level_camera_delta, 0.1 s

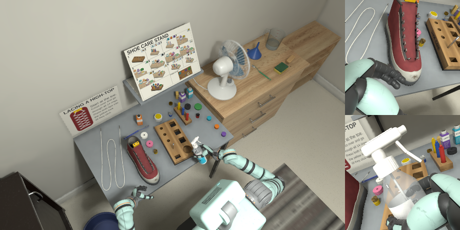R 162 1352 629, -86 45 -26, -20 17 96, 14, tips 15 26 103, 17 59 104, 3 46 104. L -86 1327 403, 81 55 21, 51 -47 -72, 62, tips 13 -2 105, 18 -77 105, 4 -76 105. Base. Camera 1505, 2 83 55, 100 -3 0

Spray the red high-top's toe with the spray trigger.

R490499481497483503487t500520493i500495499m502487493 L502505493495492484499t500500499i500501500m500500500 B500500500
